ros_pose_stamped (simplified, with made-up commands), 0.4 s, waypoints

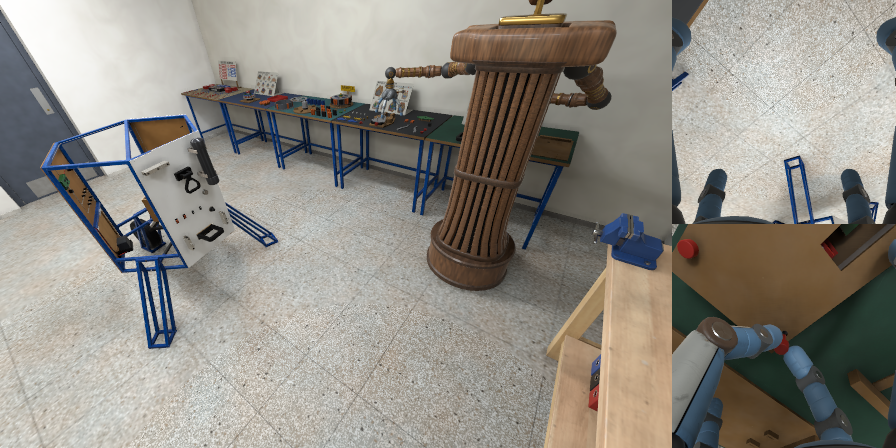R 534 -29 887, -4 -10 -99, 100 -3 -4, 9, tips 0 -16 178, 118 0 176, 1 13 177, -117 0 176. L 249 868 1042, 0 0 -100, 0 -100 0, 195, tips 0 110 179, 110 0 179, 0 -110 179, -110 0 179. Base. Camera -1886 -206 1759, 62 50 -61, 58 -81 -7
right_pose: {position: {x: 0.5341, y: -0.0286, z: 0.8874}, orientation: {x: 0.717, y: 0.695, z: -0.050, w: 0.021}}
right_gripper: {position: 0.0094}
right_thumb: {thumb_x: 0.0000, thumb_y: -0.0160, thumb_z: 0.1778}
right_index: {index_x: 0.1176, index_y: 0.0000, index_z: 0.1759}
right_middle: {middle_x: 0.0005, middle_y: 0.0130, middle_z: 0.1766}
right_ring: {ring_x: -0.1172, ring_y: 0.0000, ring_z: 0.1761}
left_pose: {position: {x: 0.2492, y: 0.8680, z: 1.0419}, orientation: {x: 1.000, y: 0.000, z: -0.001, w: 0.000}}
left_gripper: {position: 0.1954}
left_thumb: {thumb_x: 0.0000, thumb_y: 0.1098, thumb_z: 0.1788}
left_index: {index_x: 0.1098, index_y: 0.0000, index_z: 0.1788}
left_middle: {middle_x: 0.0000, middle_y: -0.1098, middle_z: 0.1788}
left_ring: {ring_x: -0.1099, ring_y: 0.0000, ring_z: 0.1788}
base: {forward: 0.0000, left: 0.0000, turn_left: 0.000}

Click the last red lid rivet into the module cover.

right_pose: {position: {x: 0.5347, y: -0.0282, z: 0.8809}, orientation: {x: 0.715, y: 0.697, z: -0.050, w: 0.025}}
right_gripper: {position: 0.0000}
right_thumb: {thumb_x: 0.0000, thumb_y: -0.0127, thumb_z: 0.1759}
right_index: {index_x: 0.1171, index_y: 0.0000, index_z: 0.1759}
right_middle: {middle_x: 0.0000, middle_y: 0.0083, middle_z: 0.1743}
right_ring: {ring_x: -0.1173, ring_y: 0.0000, ring_z: 0.1761}
left_pose: {position: {x: 0.2491, y: 0.8679, z: 1.0421}, orientation: {x: 1.000, y: 0.000, z: -0.001, w: 0.000}}
base: {forward: 0.0000, left: -0.0001, turn_left: 0.000}
